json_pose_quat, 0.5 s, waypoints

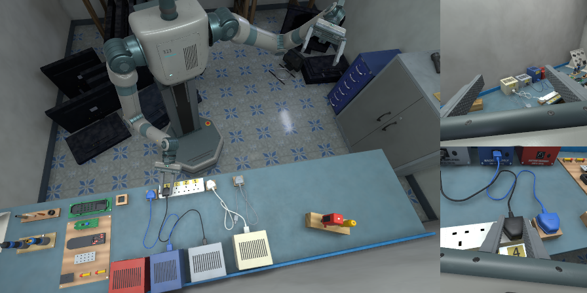R 534 -316 48, 66 -46 -59, -57 -82 1, 36. L 435 488 549, 63 -77 -7, -76 -64 11, 128. Base. Camera 860 -199 1150, -36 21 -91, 45 89 3
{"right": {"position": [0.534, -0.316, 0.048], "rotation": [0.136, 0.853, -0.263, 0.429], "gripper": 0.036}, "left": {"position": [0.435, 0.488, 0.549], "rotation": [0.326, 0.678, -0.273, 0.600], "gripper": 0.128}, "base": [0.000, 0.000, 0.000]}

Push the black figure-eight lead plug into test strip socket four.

{"right": {"position": [0.533, -0.316, 0.037], "rotation": [0.135, 0.856, -0.267, 0.422], "gripper": 0.000}, "left": {"rotation": [0.325, 0.678, -0.274, 0.600]}}
